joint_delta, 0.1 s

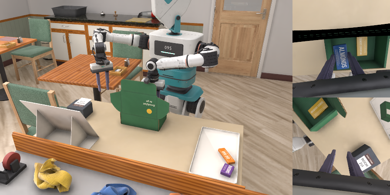R joints 107 52 -102 99 100 -90 -12, 471 -275 181, 0 0 -100, 84 -54 0, 40. L joints 102 21 -105 103 -81 78 -83, 408 48 119, -1 1 -100, 28 -96 -1, 44. Torso joints 340. Base. Camera 1542 728 845, -75 -48 -45, -54 84 -1

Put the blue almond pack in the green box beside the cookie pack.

R500500500500501500500500 L501471499463505490451496 B500500500
